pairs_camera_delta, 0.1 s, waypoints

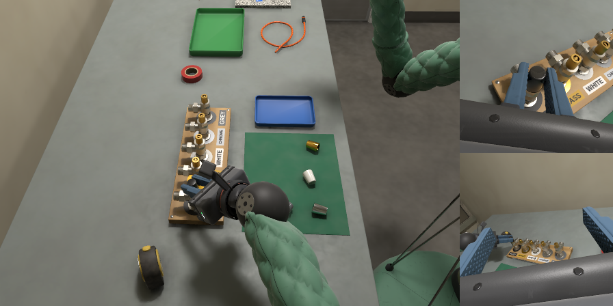R 166 -435 839, -88 42 -23, -45 -58 67, 110. L -77 66 796, -63 -12 77, 67 -59 46, 21. Camera 753, -2 -63 -77

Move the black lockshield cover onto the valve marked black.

R: position x=+0 y=+1 z=+0 rotation rx=+0.0 ry=-0.1 rz=+0.0 | L: position x=+0 y=-1 z=+0 rotation rx=-0.4 ry=+0.2 rz=+0.4 grip=+21
